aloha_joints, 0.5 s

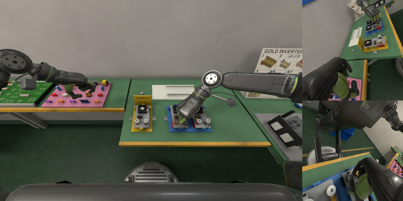R joints 105 53 -117 112 131 -65 -85, 340 -166 49, 0 -1 -100, -60 80 -1, 6, tips 17 31 107, 18 61 108, 7 44 66, -10 40 59, -21 39 53. L joints 81 79 -69 110 108 -68 -26, 420 303 148, 0 0 -100, -57 82 0, 15, tips 17 -26 106, 17 -68 108, 6 -44 74, -10 -40 66, -21 -39 60. Torso joints 335. Base. Head 0 50. Camera 99 1 495, 64 0 -77, 0 -100 0
[1.416, 1.387, -1.211, 1.928, 1.889, -1.187, -0.447, 0.15, 0.017, -0.026, 0.106, 0.017, -0.068, 0.108, 0.006, -0.044, 0.074, -0.010, -0.040, 0.066, -0.021, -0.039, 0.060, 1.827, 0.924, -2.047, 1.949, 2.292, -1.126, -1.486, 0.06, 0.017, 0.031, 0.107, 0.018, 0.061, 0.108, 0.007, 0.044, 0.066, -0.010, 0.040, 0.059, -0.021, 0.039, 0.053, 0.335, 0.000, 0.000, 0.000, -0.002, 0.872]

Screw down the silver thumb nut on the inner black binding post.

[1.418, 1.385, -1.210, 1.926, 1.889, -1.190, -0.446, 0.16, 0.017, -0.026, 0.106, 0.017, -0.068, 0.108, 0.006, -0.044, 0.074, -0.010, -0.040, 0.066, -0.021, -0.039, 0.059, 2.051, 1.152, -2.302, 2.266, 1.796, -0.621, -0.424, 0.00, 0.018, 0.037, 0.103, 0.019, 0.053, 0.105, 0.007, 0.045, 0.063, -0.010, 0.042, 0.056, -0.021, 0.040, 0.052, 0.334, 0.000, 0.000, 0.000, -0.002, 0.872]
